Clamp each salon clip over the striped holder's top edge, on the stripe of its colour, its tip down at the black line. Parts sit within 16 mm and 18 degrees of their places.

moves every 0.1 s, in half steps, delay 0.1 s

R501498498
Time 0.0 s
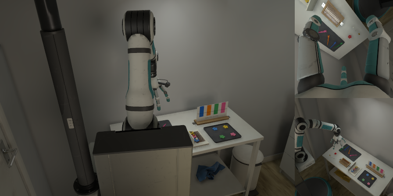C528 R500652528500600500400500493158t500410647i585472647m553573647r447573647l415472647e492536442

B500498500
B501492500
B503483500
B504474500
B505466500
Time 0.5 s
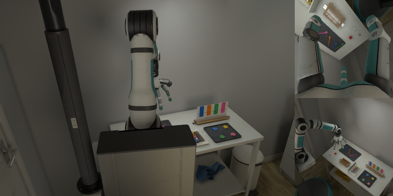C528 R506651530500600500400500493158t500410647i585472647m553573647r447573647l415472647e499536443

B506459500
B507453501
B508447501
B509442500
B509438500
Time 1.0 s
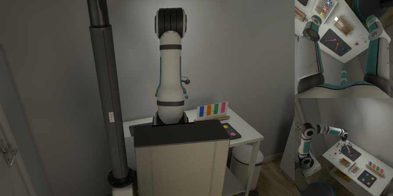C528 R533651536500600500400500493158t500410647i585472647m553573647r447573647l415472647e525536449

B510435500
B510433501
B510432501
B510432500
B510433500
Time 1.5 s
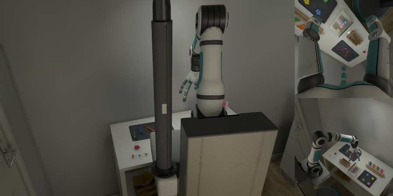C528 R570652544500600500400500492158t500410647i585472647m553573647r447573647l415472647e562536458

B510435501
B509439501
B508443500
R498498496 B508448500
B507453500
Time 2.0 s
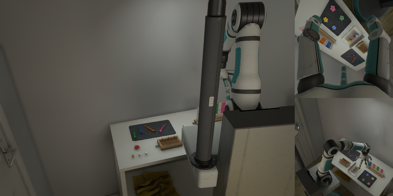C528 R602651552500600500400500492158t500410647i585472647m553573647r447573647l415472647e594536465

B506460500
B505467500
B504475500
B502484500
B501492500
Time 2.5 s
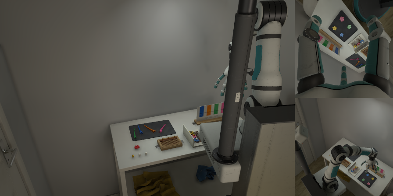C528 R619652555500600500400500492158t500410647i585472647m553573647r447573647l415472647e611536469

hold
hold
hold
hold
hold
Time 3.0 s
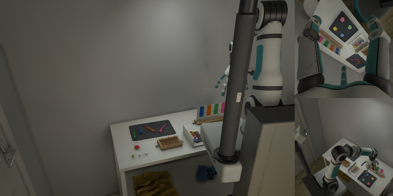C528 R619652555500600500400500492158t500410647i585472647m553573647r447573647l415472647e611536469

R503500497
R501508498e500508500
R501520498e500522500
R501534498e500536500
R503544497e500542503
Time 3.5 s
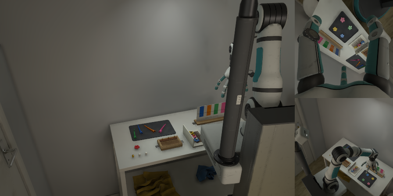C528 R619657556500600500400500492158t500410647i585472647m553573647r447573647l415472647e611540469

R501548496e500542503
R500544497e500542503
R501540498e500542500
R503540497e500542500
R503538497e500540500
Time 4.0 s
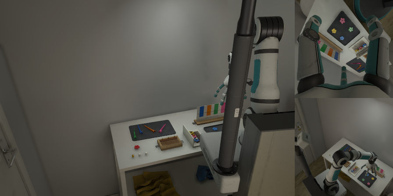C528 R619669555500600500400500492158t500410647i585472647m553573647r447573647l415472647e612552470

R501536498e500540500
R501538498e500540500
R500536497e500540497
R500532497e498540496
R503524497e500536494
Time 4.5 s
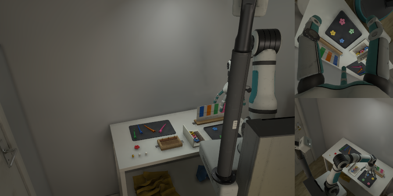C528 R619680555500600500400500492158t500410647i585472647m553573647r447573647l415472647e611563469

R503512497e500520494
hold
R501498498
hold
hold
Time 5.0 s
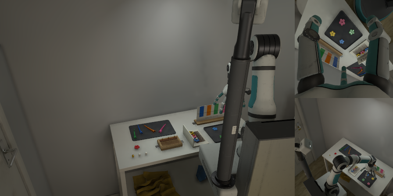C528 R619681555500600500400500492158t500410647i585472647m553573647r447573647l415472647e611566469

hold
Ri503499499l497499499
Ri512496494l488496494
Ri519494489l481494489
hold
Ri513496491l487496491
Ri511497492l489497492
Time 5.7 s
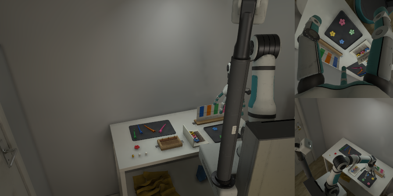C528 R619682555500600500400500492158t500410647i603467637m553573647r447573647l397467637e611566469

Ri508497493l492497493
hold
R498500499t500501500i502499498m499499500r501499500l498499498
R480504502497498500500t500504500m497496500r503496500
R455510504494496500500t500508500m496494500r504494500
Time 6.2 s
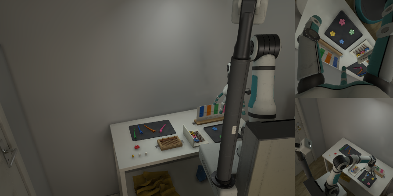C528 R618682556500600500400500492158t500411647i612463629m552572647r448572647l388463629e611566470

R423518508493494499500t500510500m495492500r505492500
R394526511490492499500t500510500m494492500r506492500
R381528515490492499500t500508500m494492500r506492500
R379530513491494498500t500506500m494492500r506492500
R379530513494494498500t500505500m494491500r506491500
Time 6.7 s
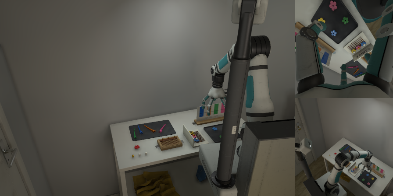C528 R592688559502600491401501486133t500425647i613463629m544560647r456560647l387463629e602571481

R380528512494494498500t500506500m494491500r506491500
R382528513496496499500t500507500m494491500r506491500
R381528515497496497500t500508500m493491500r507491500
R382528513t500508500m493491500r507491500
R382530513501498498500t500508500m493491500r507491500
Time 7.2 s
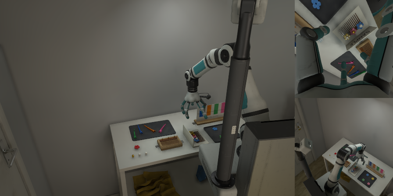C528 R558697563507599486402504481104t500436647i613463629m534547647r466547647l387463629e586581492

R382528513501500498500t500508500m493491500r507491500
R382528513503502500500t500508500m493491500r507491500
R382528513504502501500t500508500m493490500r507490500
R382528513506502502500t500509500m493490500r507490500
R382528513506504502500t500510500m493490500r507490500
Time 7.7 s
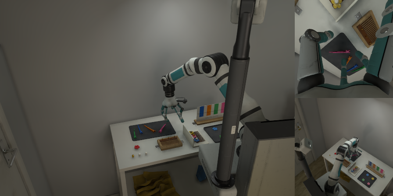C528 R525705567508599488402506482073t500448647i613463629m524533647r476533647l387463629e568597499

R382528513507506504500t500511499m493490499r507490499
R385528513509506505500t500511499m496495499r504495499
R388528513510506506500t500512500m496495500r504495500
R394528511511508509500t500511500
R403530510511508512500t500511500
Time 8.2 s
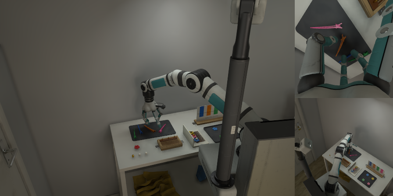C528 R492714570505600495401505488044t500465647i613463629m516523647r484523647l387463629e552619502

R433536509508506509500t500505498i499501501m496495498r504495498l501501501
R466544506506502505500t500501500i501500500m500500499r500500499l499500500
R490530502t500501501m501501500r499501500
R500508500t500505498i499500501m498497498r502497498l501500501
Rt500512495i495501504m494491496r506491496l505501504
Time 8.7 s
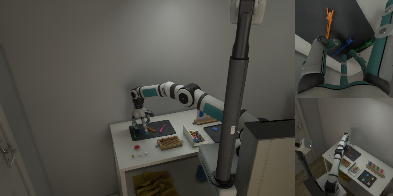C528 R478723572500600500400500491036t500473647i613463629m515520646r485520646l387463629e548632502

Rt500500501i501500499m501501501r499501501l500500499
Rm503504502r497504502l497499497
Rt500494503i503499498l495499496
Ri504499496l498499498
R504494495i502499498l497499497
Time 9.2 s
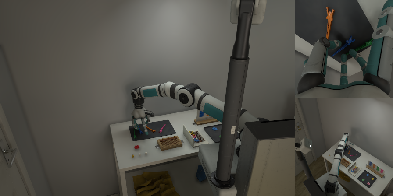C528 R478723572500600500400500491035t500474647i611464631m515520646r485520646l389464631e548631502

hold
hold
hold
R498514496
R494528495500498500500
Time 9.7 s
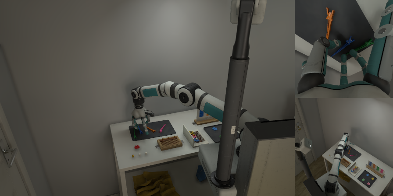C528 R478723572500600500400500491036t500474647i613463629m515521646r485521646l387463629e548632502

R494532495
R498526496
R503512497
R503502497
hold
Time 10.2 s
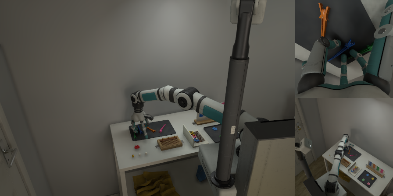C528 R477730571500600500400500490036t500474647i613463629m515521646r485521646l387463629e547636503

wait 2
Rt500503500m498498500r502498500
Rt500505500m497496500r503496500
hold
Rt500505500m497496500r503496500
Rt500505500m497496500r503496500
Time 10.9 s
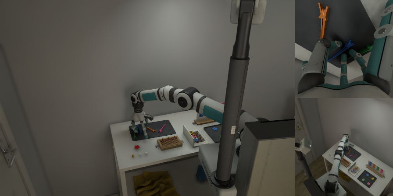C528 R477730571500600500400500490028t500478647i613463629m513518647r487518647l387463629e547637503

Rt500505500m497496500r503496500
Rt500505500m497495500r503496500
Rt500505500m497495500r503496500
Rt500505500m496495500r503496500
Rt500505500m496494499r503496500
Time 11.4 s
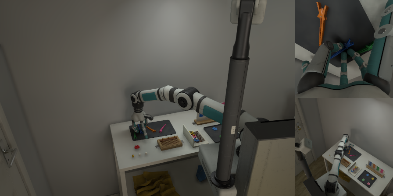C528 R477730571500600500400500490015t500486647i613463629m510514648r491512647l387463629e547636503

Rt500505500m496494499r503495500
Rm496494499r501499500
Rt500502498m498497498r502498498
Rt500506496i498501502m496495496r503495496l503501503
Rt500507496i495502505r504494496l506502505
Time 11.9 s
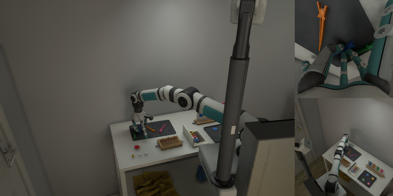C528 R477729571500600500400500490008t500489647i613463629m508511648r493510647l387463629e547637503

Ri493502506r503495497l506502505
Rt500506497i493502506l506502505
Ri494502505l506502505
Ri495502504l506502505
Ri497501502l506502504
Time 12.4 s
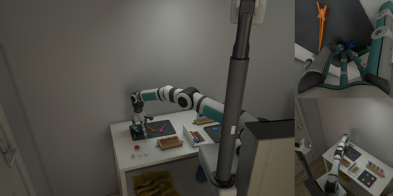C528 R477730571500600500400500490007t500490647i605466637m507511647r493510647l396466636e547636503

hold
R504488498i498500501l504501502
R502464494i497501502l505502503
R497452469498498499500i496501503l505502503
R488458430497496497500
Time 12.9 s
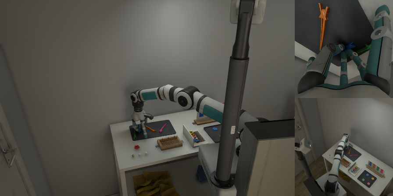C528 R477725571500600500400500490007t500490647i600467639m507511647r493510647l403468641e547630501

R481470401497496497500
R479478388498494496500i501500499
R478484383498492496500
R477488381498492499500
R477492381500492500500i499501501l501500500
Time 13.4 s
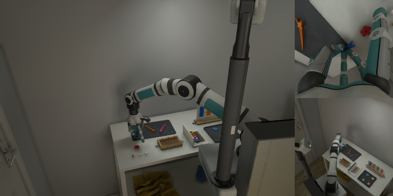C528 R471719542503600498401503484007t500490647i599468640m507511647r493510647l406469643e544611487

R480498381500492500500
R480504381499492502500
R477508381500490503500i500499500m497495497r502494497
R478512383500490503500
R478512383500490503500i502499499
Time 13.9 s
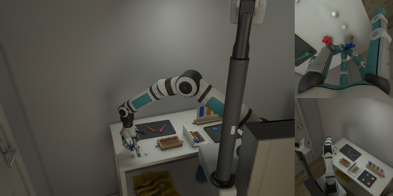C528 R465721509502600499403502476007t500490647i598468641m507510647r493509647l407470643e541602472

R483520405500492503500
R489528439500494503500i503500498
R496526471
R501512490
hold
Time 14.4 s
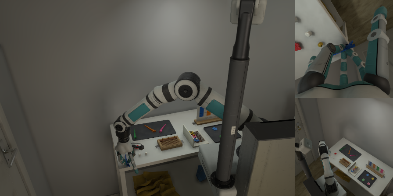C528 R461727491500600500404500471007t500490647i600468640m507510647r493509647l407470643e538602465

hold
hold
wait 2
R500500500
hold
hold
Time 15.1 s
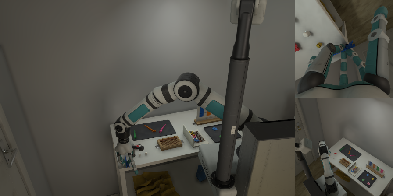C528 R461727491500600500404500471007t500490647i600468640m507510647r493509647l407470643e538603465

hold
R504510498502496501500
R504524495502494501500
R504518495500496500500
hold
Rt500507496m498496498r502495498
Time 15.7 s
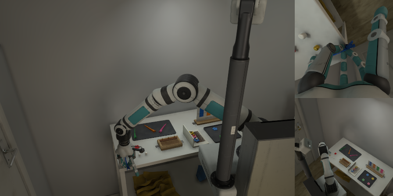C528 R461731491500600500405500468007t500490647i600468640m507510647r493509647l407470643e537604465

hold
Rt500505497i501499499m499497498r502496498
Rt500501499m499499499r501499499
Rt500499500i501500500m500500499r500500499
Rm500501500
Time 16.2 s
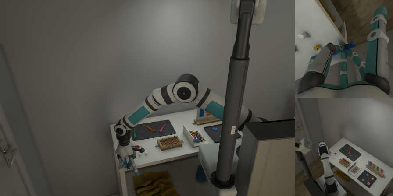C528 R461731491500600500405500468008t500489647i599468641m507511647r493510647l407470643e537604465

Rt500499500m501501500r499501500
Rt500499500i501500500r499501500
Rt500497500i499500501m502502500r498503500
Rt500494500i504499497m503503500r497504500l494498496
Rt500493500i506498495r498503500l489497493
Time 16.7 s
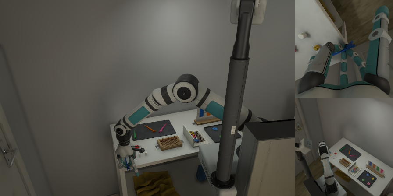C528 R461731491500600500405500468013t500487647i600468640m509513647r491512647l407470643e537604465

Ri508497493l488496493
R501496498i506497495l487496491
R501484498t500501500l491497493
R501468498t500502500m499499500l494498495
R504462493i507498493
